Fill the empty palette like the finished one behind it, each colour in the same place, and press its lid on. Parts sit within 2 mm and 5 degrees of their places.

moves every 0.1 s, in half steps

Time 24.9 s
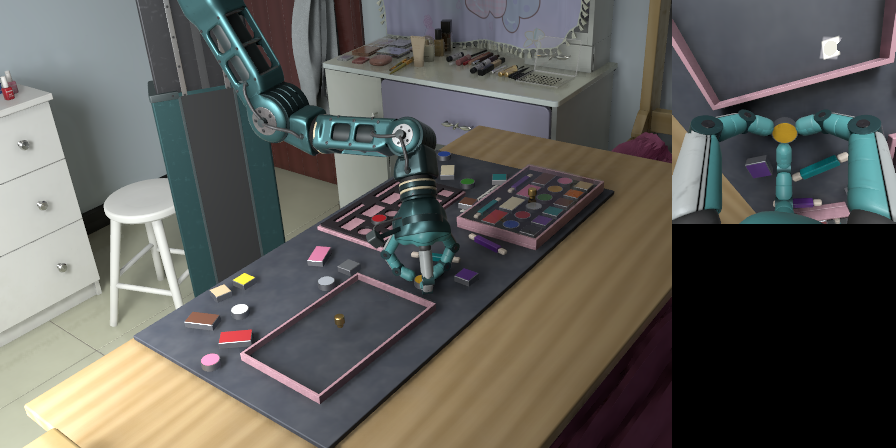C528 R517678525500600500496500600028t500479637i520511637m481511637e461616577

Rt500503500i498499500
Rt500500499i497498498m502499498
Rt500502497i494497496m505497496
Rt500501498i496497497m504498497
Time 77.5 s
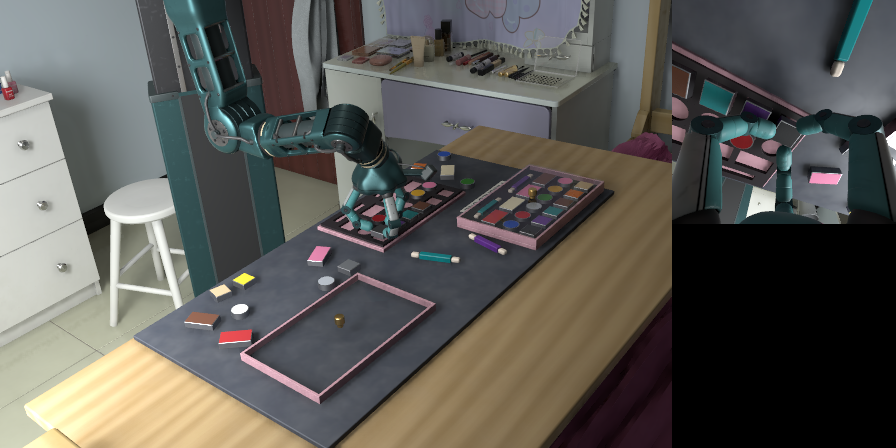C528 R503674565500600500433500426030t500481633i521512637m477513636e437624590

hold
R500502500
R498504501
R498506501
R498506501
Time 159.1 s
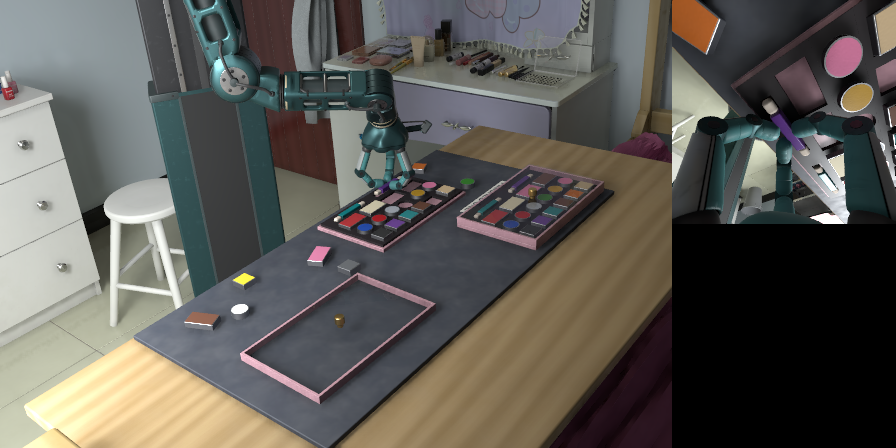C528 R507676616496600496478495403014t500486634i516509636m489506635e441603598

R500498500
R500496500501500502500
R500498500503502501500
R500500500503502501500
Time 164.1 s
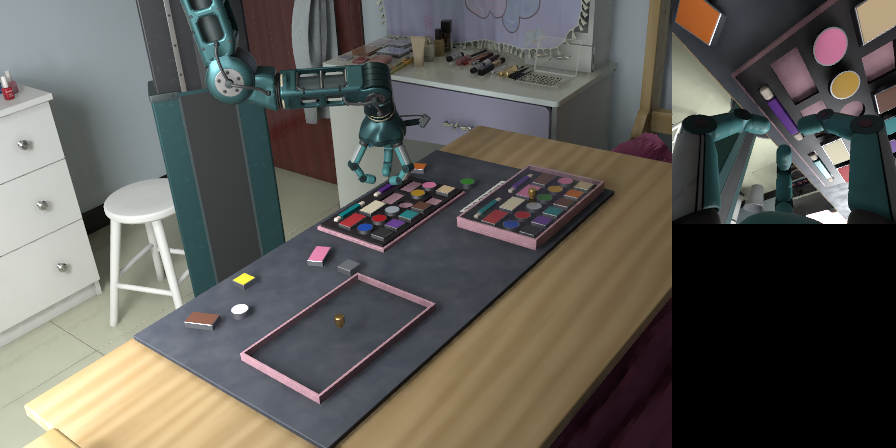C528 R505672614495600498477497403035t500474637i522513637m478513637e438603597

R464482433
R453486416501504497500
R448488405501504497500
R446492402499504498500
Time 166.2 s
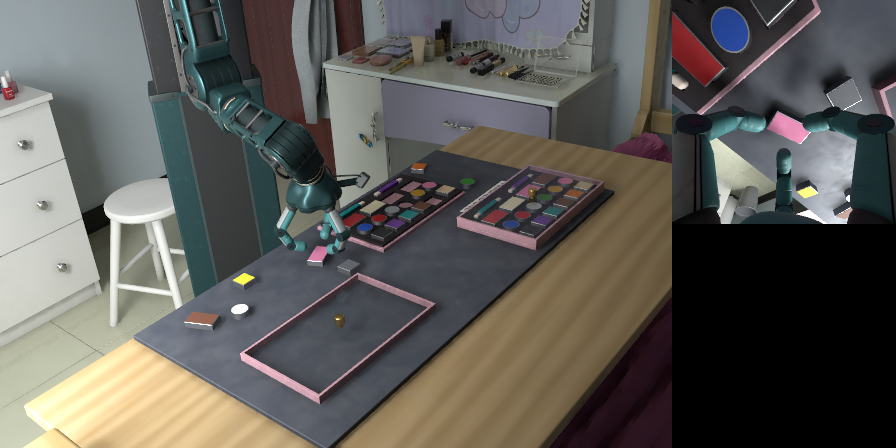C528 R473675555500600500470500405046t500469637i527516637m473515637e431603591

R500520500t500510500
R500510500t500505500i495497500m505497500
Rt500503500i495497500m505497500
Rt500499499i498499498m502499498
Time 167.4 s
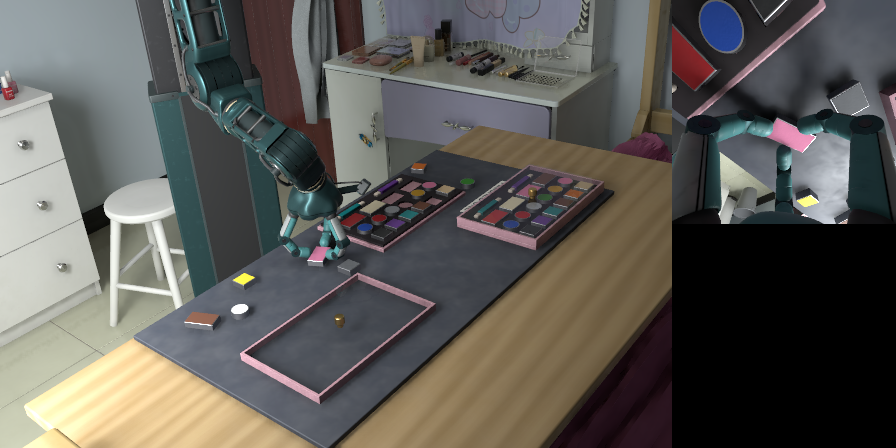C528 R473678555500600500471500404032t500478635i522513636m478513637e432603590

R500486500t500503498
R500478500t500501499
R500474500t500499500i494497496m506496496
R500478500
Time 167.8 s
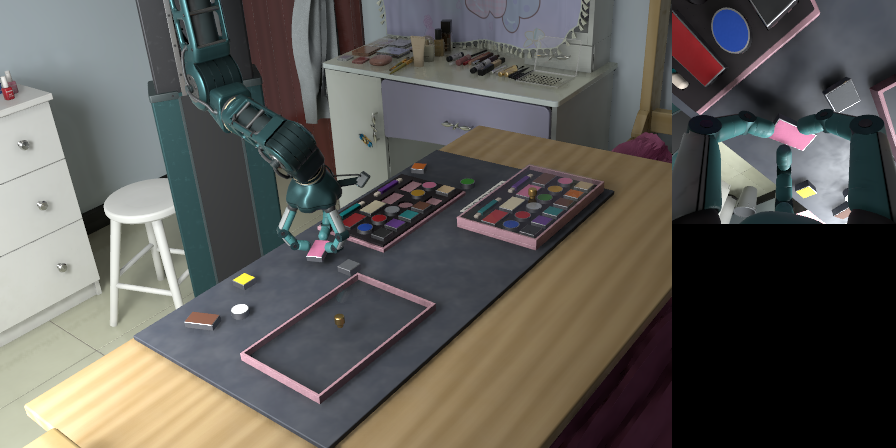C528 R473673555500600500471500404031t500479634i522513636m478513637e431603591

R500486500
Rt500501500i493496496m507496496
Rt500502499i492495495m508495495
Ri491495495
hold
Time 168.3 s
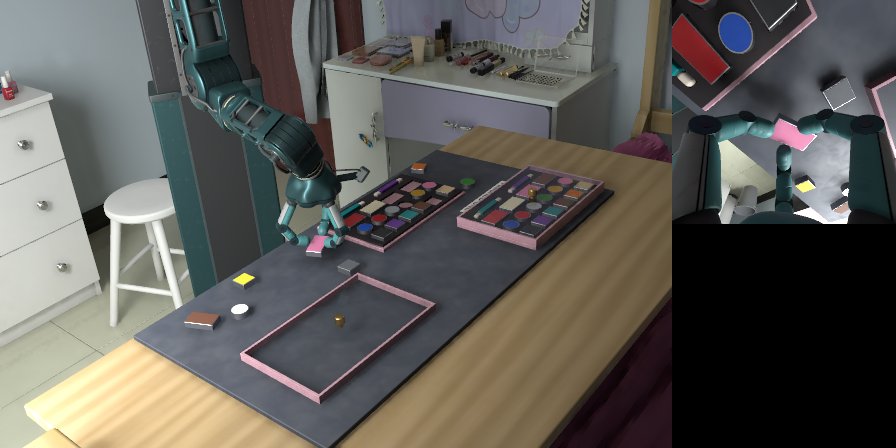C528 R473672555500600500471500404031t500479634i522513636m478513636e431603592

Rt500499500i494496496m506496496
R507492510500502500500
R517482522500504500500i495497497m505497497
R533480543498508501500
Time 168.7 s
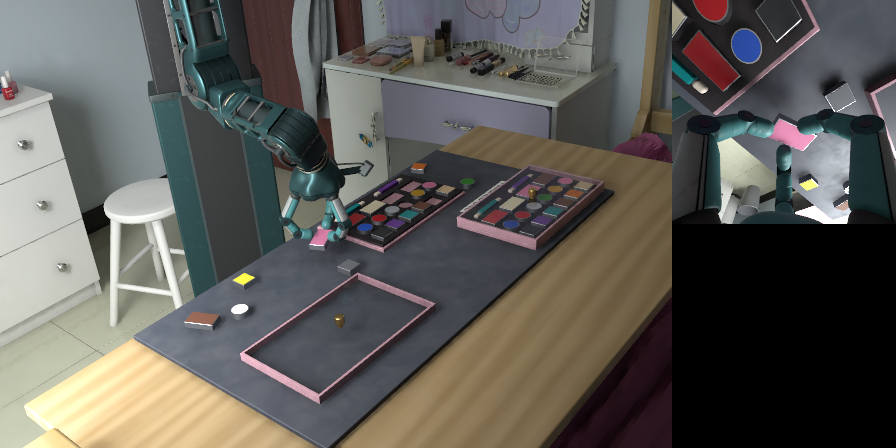C528 R476669559500600500468500405032t500478634i522513636m478513636e430604593

R547482565498516501500i494496496m506496496
R541488557498514501500t500501500i493496496m507496496
R519494526t500502499i492495495m508495495
Rt500502499i491495495
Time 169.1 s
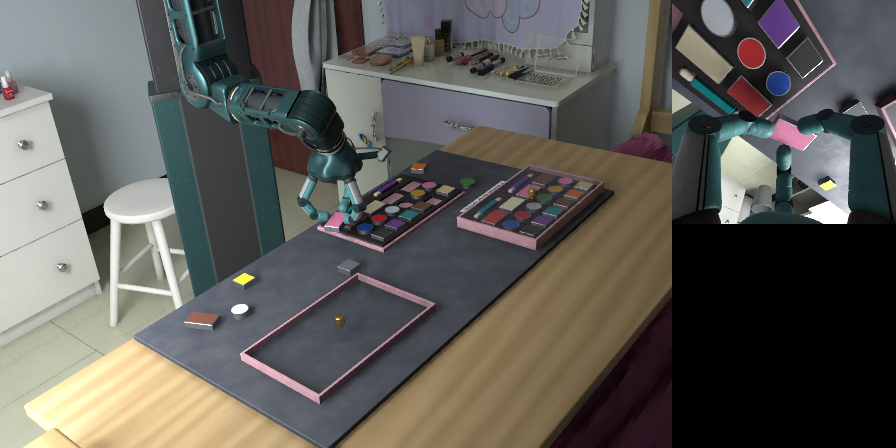C528 R483667568498600499462498408031t500479634i522513636m478513636e428604596

hold
R500500500500500500500t500499500i493496496m506496496
R508492512500502500500i494497497
R519486526500504500500
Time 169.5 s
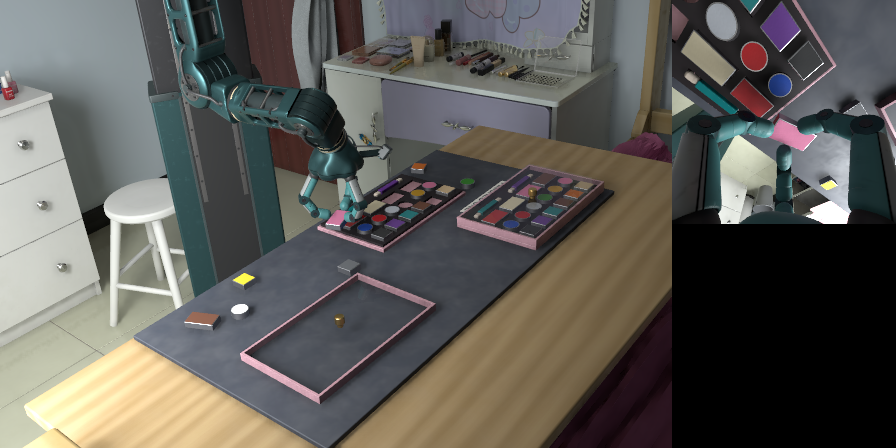C528 R484666569498600499460498408032t500478634i522513636m478513636e428604596

R535488546498510501500t500501500i493496496m507496496
R549494564497518502500i492495496m508496496
R536498548498514501500t500502499i491495495m508495495
hold
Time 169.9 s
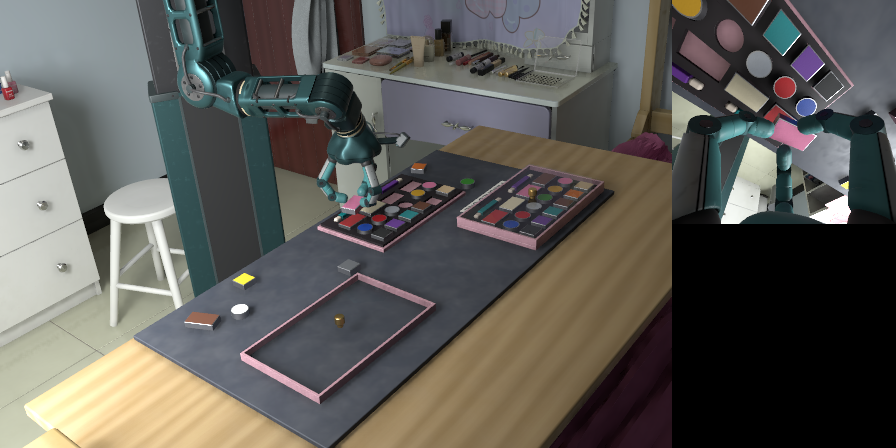C528 R492665579497600497452496412031t500479634i522513636m478513636e427604597

R501500502t500501500i493496496m507496496
Rt500499501i494497497m506497497
hold
R505494508500502500500
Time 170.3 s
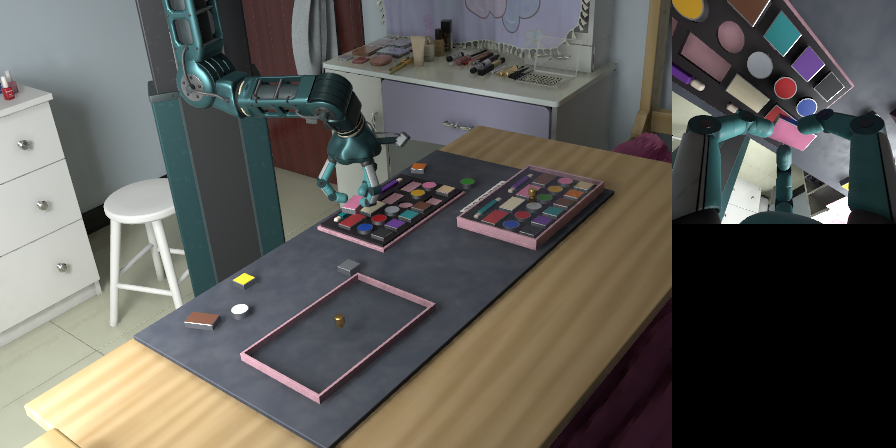C528 R492665580497600498452496412032t500478635i522513636m478513636e427604597

R515488519498504501500t500501499i493496496m507496496
R526490533498506501500t500502499i492495495m508495495
R520496527500506500500t500502499i491495495
R507500510
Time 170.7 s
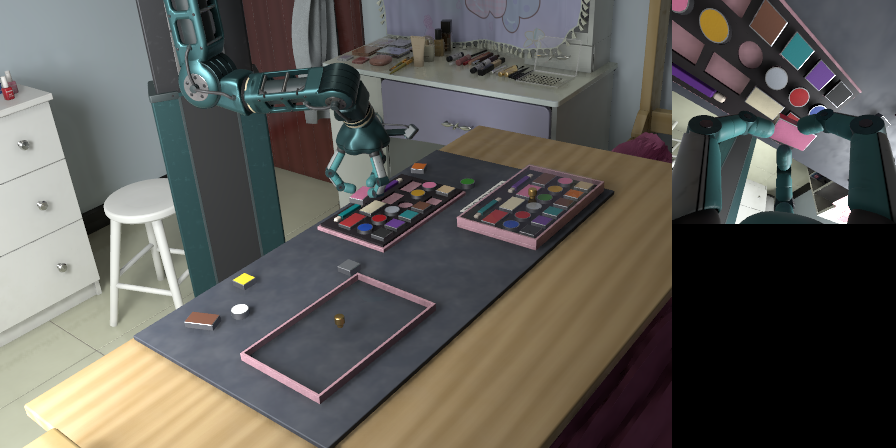C528 R496663585496600497449495414031t500479634i522513636m478513636e428604597

Rt500499500i494496496m506496496
R500500500
R505494508500502500500
R514488517500504500500t500501500i493496496m507496496
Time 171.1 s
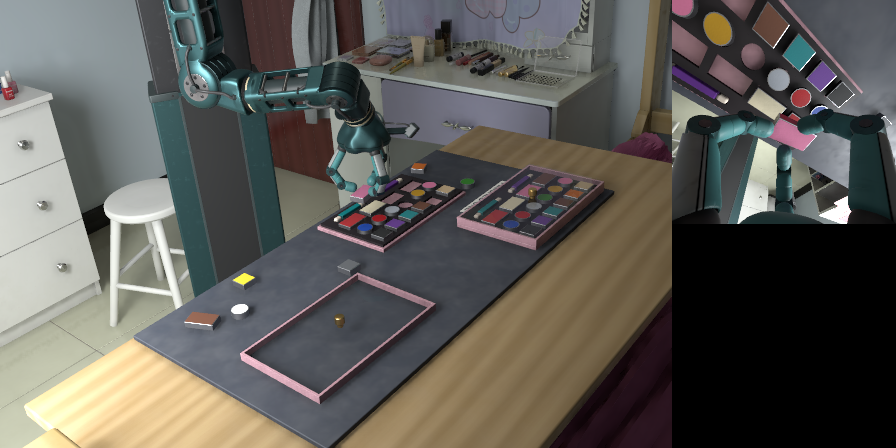C528 R496663586497600497448496415032t500478634i522513636m478513636e428604597

R527494535497508499500i492495495
R525502534497508499500t500502499i491495495m508495495
hold
Rt500501500i493496496m507496496
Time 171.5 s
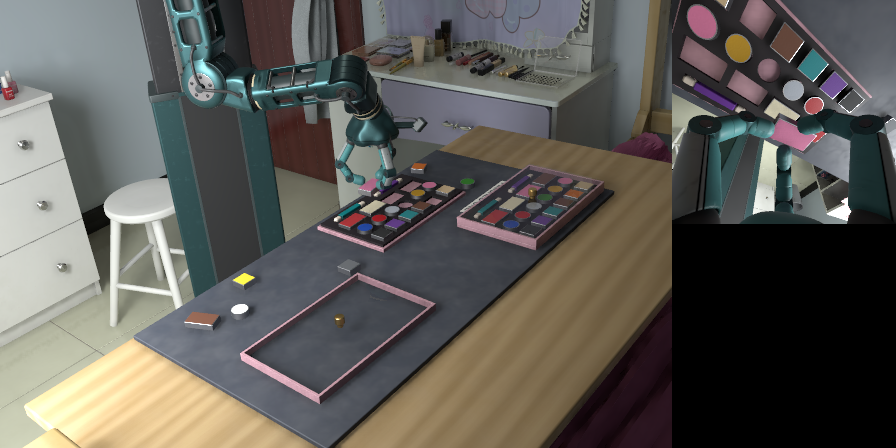C528 R500662591496600496444494417031t500479634i522513636m478513636e429604597

Rt500499500i494497496m506497496
R504496507500502500500
R514492517500504500500m506497497
R526500533499508498500t500501500i493496496m507496496
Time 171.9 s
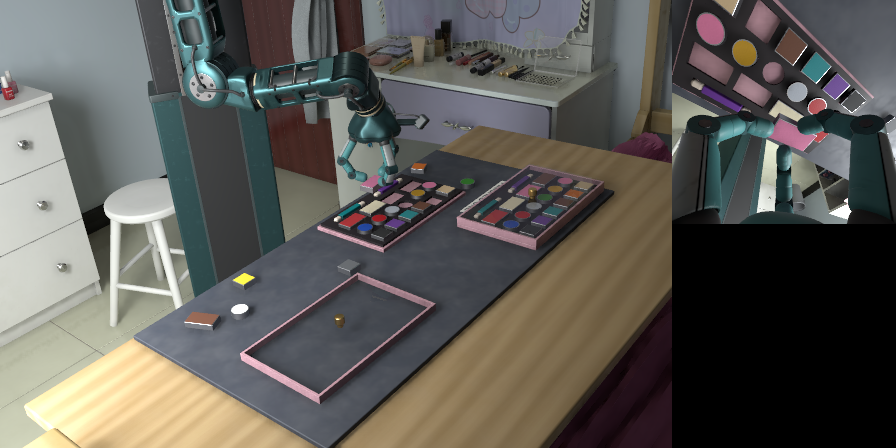C528 R502661593497600496442494418032t500478634i522513636m478513636e430604597

R535518546499512498500t500502499i492495495m508495495
R525518534499508498500i491495495
R510506512
Rt500500501i493496496m507496496
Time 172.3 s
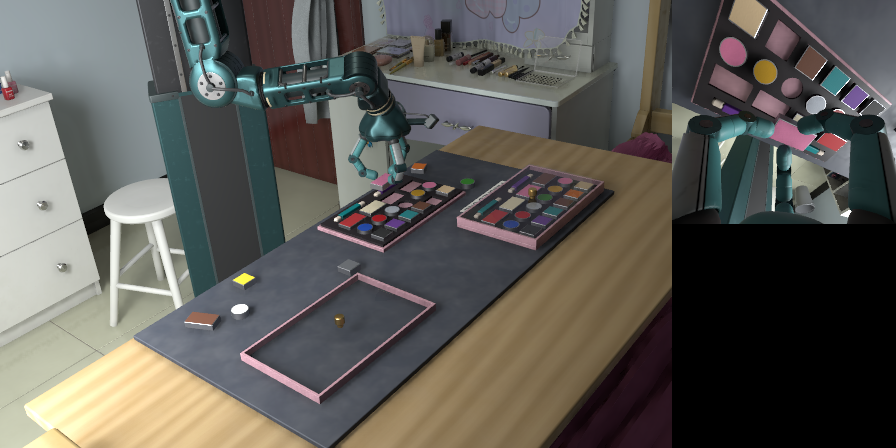C528 R507664599497600495439494421031t500479634i522513636m478513636e432604597

Ri494497497m506497497
R501500502t500499500
R508502512500502500500i495497497m504497497
R516510521498504501500t500499500m505497497
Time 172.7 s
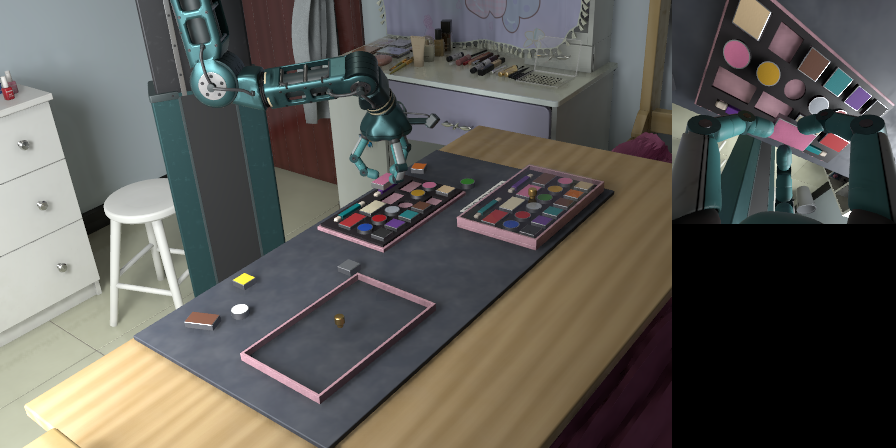C528 R508664601497600495438494422032t500478634i522513636m478513636e433604597

R519530526498506501500t500501500i494496497m506496497
R513532520i493496496m507496496
Rt500502499i492495495m508495495
Ri491495495
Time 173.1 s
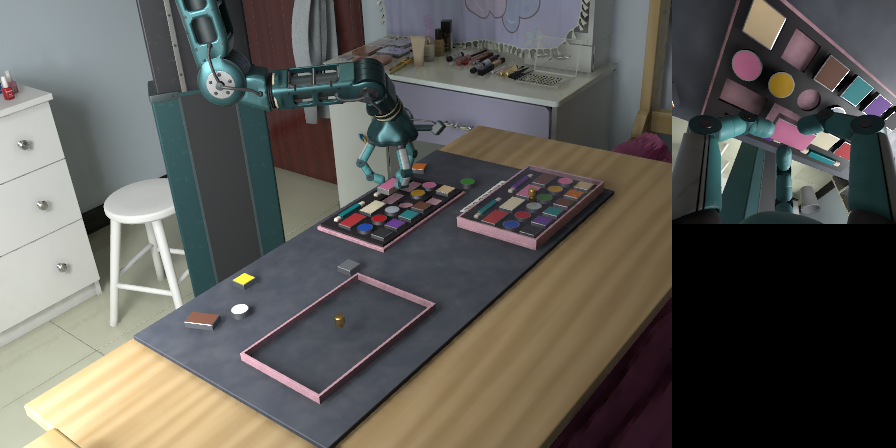C528 R510669604496600494436493423031t500479634i522513636m478513636e435603597

hold
R501502502t500499500i494497497m506497497
R503510505500502500500
R504516507501502497500
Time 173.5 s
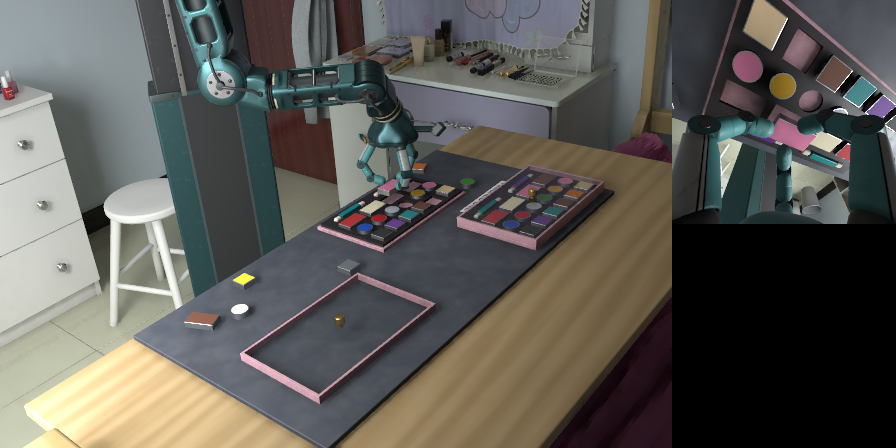C528 R511671605497600495435494424032t500478634i522513636m478513636e436603597

R503520505t500501500i493496496m507496496
R501518502i492496496m508496496
Rt500502499i491495495m509495495
R500502500
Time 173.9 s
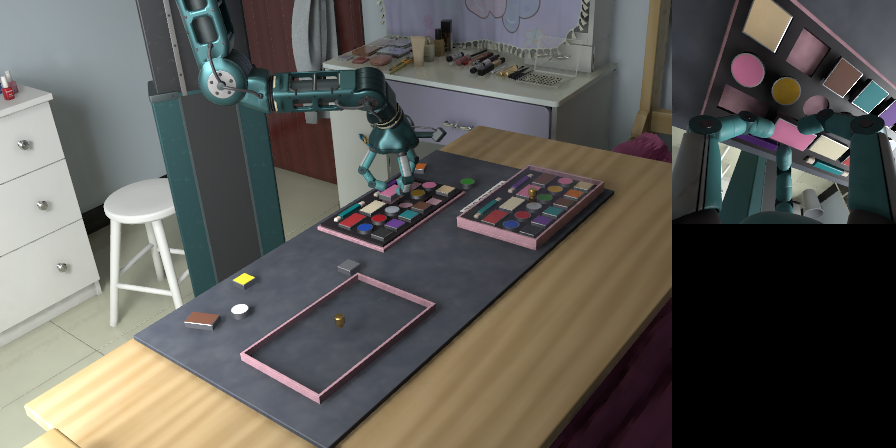C528 R511673605498600495435495424031t500479634i522513636m478513636e436603597

hold
Rt500500499i493496496m507496496
Rt500499500i494497497m506497497
hold
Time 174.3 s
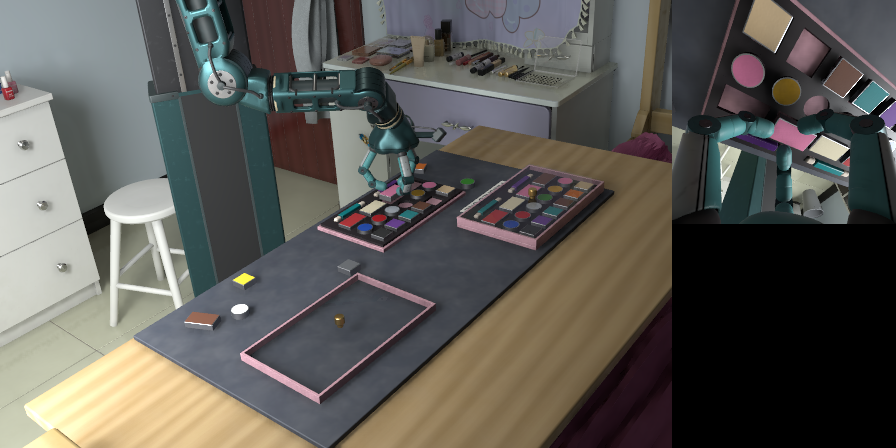C528 R511674605498600495435495424032t500479634i522513636m478513636e436603597

R500500500
R500502500t500501500i493496496m507496496
Rt500502499i492495495m508495495
Ri491495495
hold
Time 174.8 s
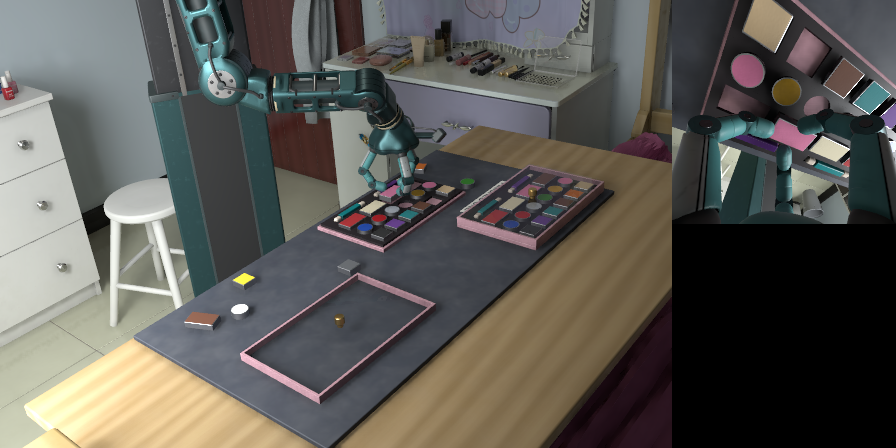C528 R511674605498600495435495424031t500479634i522513636m478513636e436603597

Rt500499501i494497497m506497497
hold
R500498500
Rt500501499i493496496m507496496
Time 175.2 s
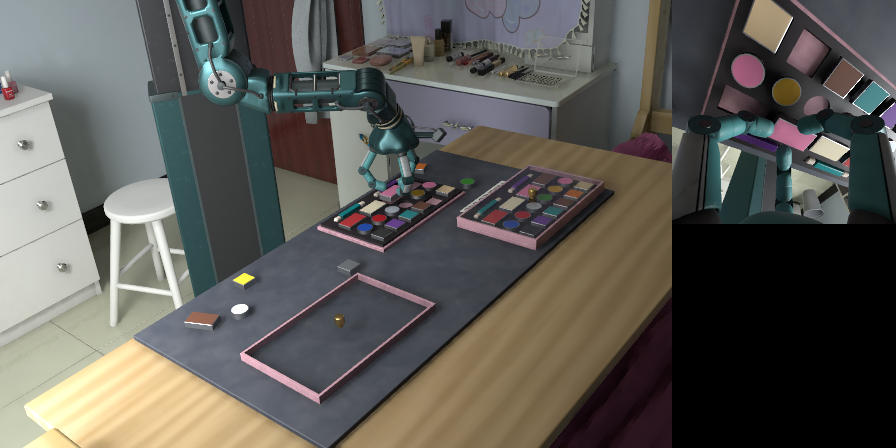C528 R511674605498600495435495424032t500478635i522513636m478513636e436603597

R500502500i492496496m508496496
Rt500502499i491495495m509495495
hold
hold
